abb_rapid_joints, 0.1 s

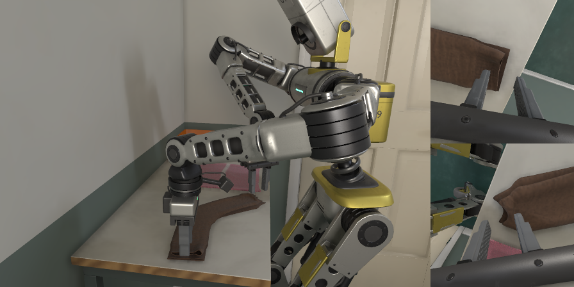R joints 113 -7 -124 126 -91 47 8, 219 13 840, 0 0 -100, 89 46 0, 37. L joints 90 64 -107 104 -94 74 -143, 421 319 841, 0 0 -100, 6 100 0, 38. Torso joints 385. Base. Camera 377 918 1227, -2 -96 -26, -100 2 2
T_ROB_R: MoveAbsJ [113.3,-6.6,-124.1,125.7,-90.7,47.4,7.9], vmax, fine, tool0;
T_ROB_R: g_MoveTo 37.0;
T_ROB_L: MoveAbsJ [89.7,64.1,-106.6,103.6,-94.3,73.6,-143.3], vmax, fine, tool0;
T_ROB_L: g_MoveTo 37.7;
Set_torso [384.8];
Set_base [0.0,0.0,0.0];

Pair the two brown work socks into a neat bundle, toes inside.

T_ROB_R: MoveAbsJ [118.0,0.5,-121.0,130.0,-85.1,49.7,2.4], vmax, fine, tool0;
T_ROB_L: MoveAbsJ [93.0,65.0,-104.6,109.3,-92.9,78.5,-139.2], vmax, fine, tool0;
Set_base [-0.1,0.0,0.0];
